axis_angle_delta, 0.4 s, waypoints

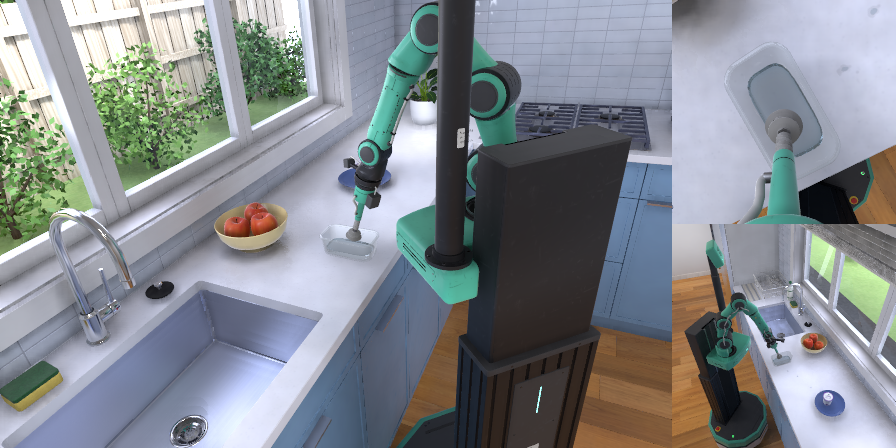R 352 233 975, 23 19 -95, 33 -94 -10, 40. Camera -718 571 1632, 85 -23 -48, -31 -95 -9

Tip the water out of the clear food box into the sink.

position: 1.3 0.9 -5.2; rotation: -0.63 0.78 -0.03 4.4
